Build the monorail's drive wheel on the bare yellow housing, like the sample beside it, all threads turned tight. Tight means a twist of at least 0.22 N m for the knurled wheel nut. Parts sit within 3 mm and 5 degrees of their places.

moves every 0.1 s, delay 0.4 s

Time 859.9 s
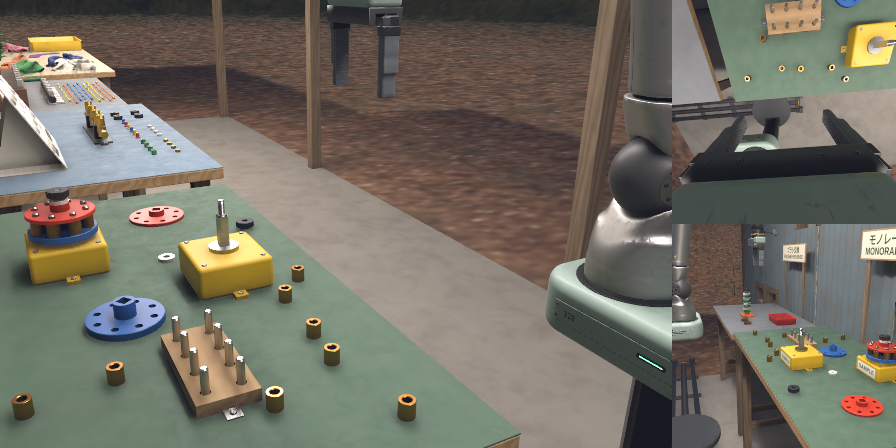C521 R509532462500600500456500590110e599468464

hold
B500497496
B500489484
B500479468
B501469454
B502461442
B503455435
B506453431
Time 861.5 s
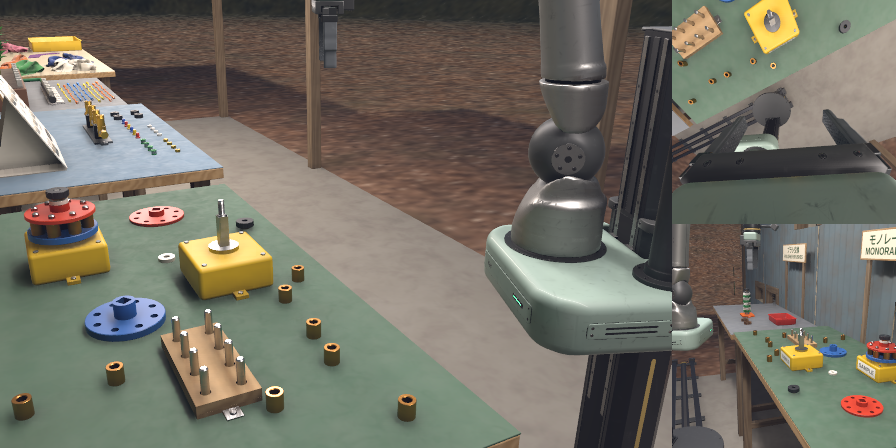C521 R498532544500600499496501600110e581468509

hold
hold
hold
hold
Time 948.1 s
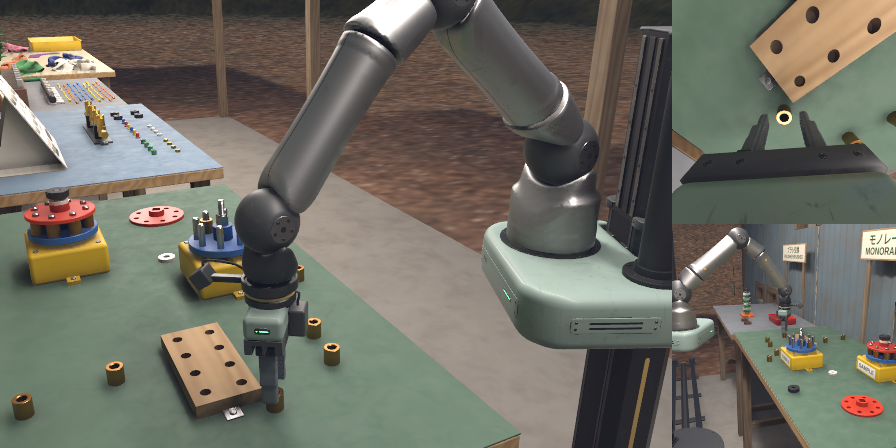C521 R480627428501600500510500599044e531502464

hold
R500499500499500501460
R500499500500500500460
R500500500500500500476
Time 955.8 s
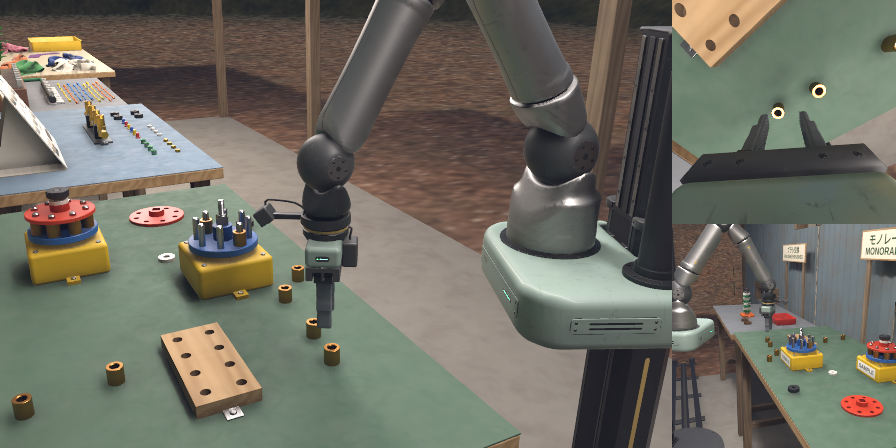C521 R498616457500600500510500600043e545483483

hold
hold
hold
R500513500
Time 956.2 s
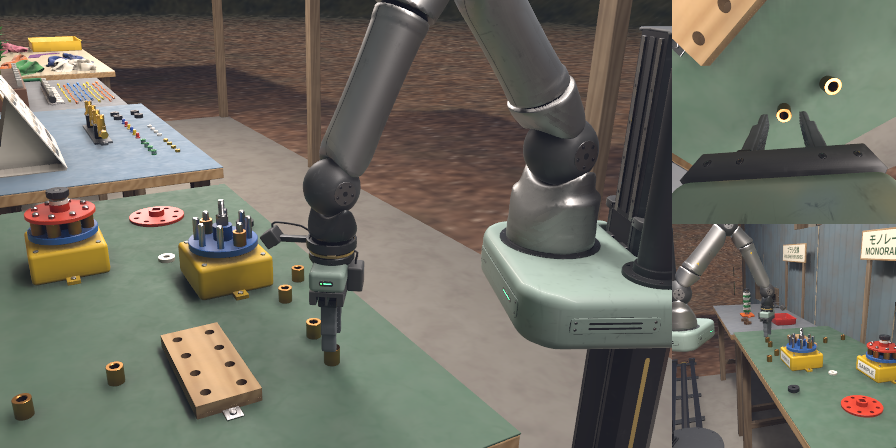C521 R499622456500600500514500599043e541486479

R500524501
R499519501
R500507500
R500502500
hold
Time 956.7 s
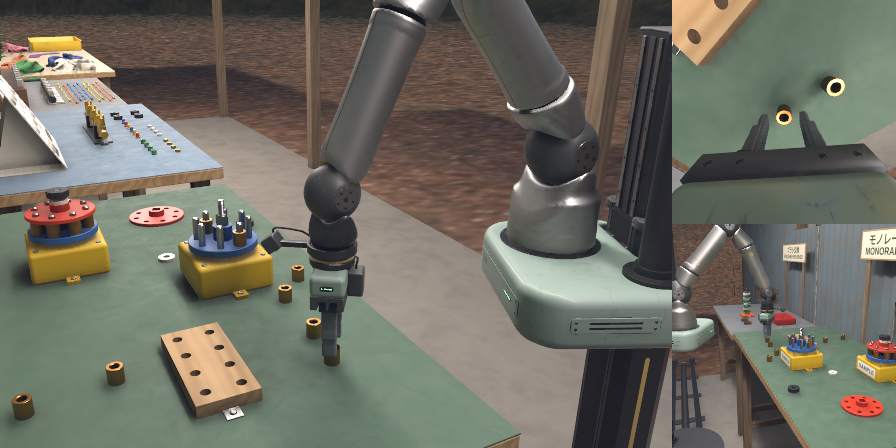C521 R499626456500600500514500599043e540487478

R500500500
R500500500500500500460
R500500500500500500460
R500500500500500500461
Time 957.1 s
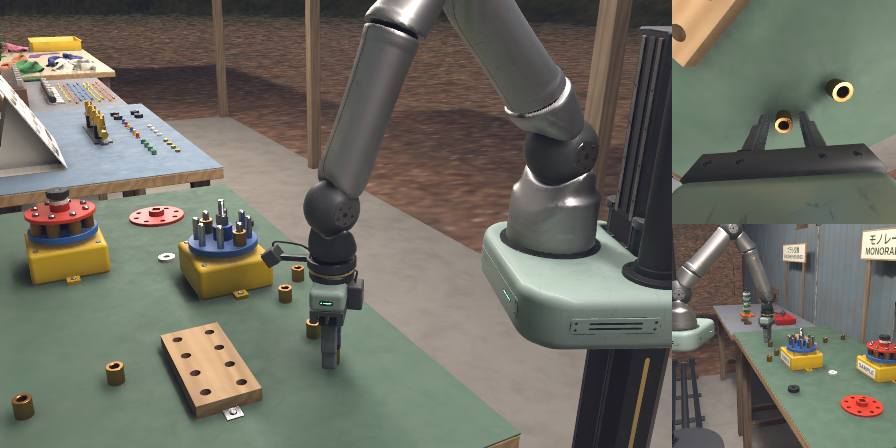C521 R499629456500600500514500599043e537491477

hold
R500497500
R498482504
R494467509
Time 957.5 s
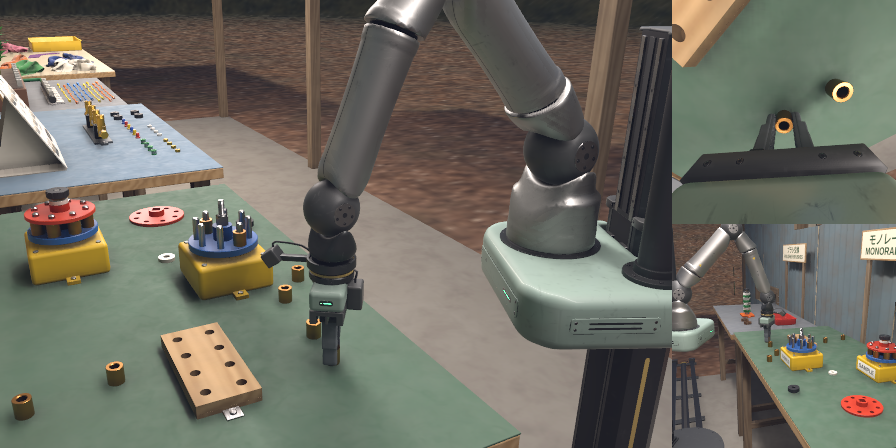C521 R499629456500600500514500599022e537491477

R489461520
R482461529
R478465536
R477469538
